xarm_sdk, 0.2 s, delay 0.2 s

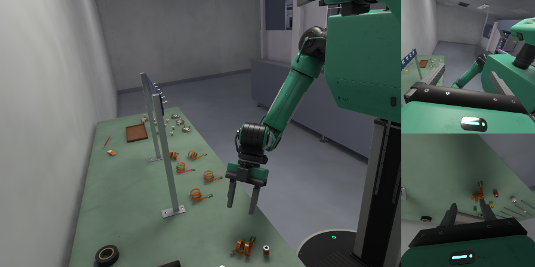R 583 -46 92, 43 23 -87, -56 83 -6, 55. L 397 50 610, -43 -90 -10, -90 44 -1, 110. Camera 915 474 596, -38 -84 -39, -89 45 -11
right.set_servo_cartesian([583.4, -45.9, 92.0, -176.2, 28.9, -144.3])
right.set_gripper_position(427)
left.set_servo_cartesian([397.4, 50.2, 609.7, -173.1, -84.0, -122.6])
left.set_gripper_position(850)

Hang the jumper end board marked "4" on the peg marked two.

right.set_servo_cartesian([580.3, -9.1, 73.6, -172.9, 23.7, -138.6])
left.set_servo_cartesian([397.4, 50.6, 609.7, -172.7, -84.0, -123.0])
